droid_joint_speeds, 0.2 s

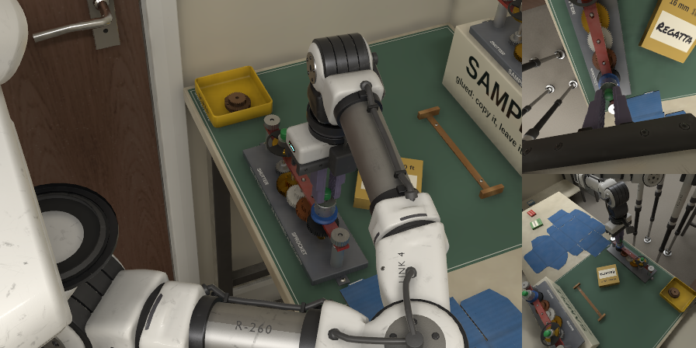R joints 45 97 -76 123 103 -98 -8, 610 117 118, 0 -1 -100, 100 -2 0, 14. Torso joints 572. Base. Camera 246 -487 908, 27 62 -74, 92 -39 1

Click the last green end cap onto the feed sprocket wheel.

[0.01, -0.04, -0.06, 0.03, -0.06, 0.03, 0.00, 1.00, 0.000, 0.000, 0.000, 0.00]
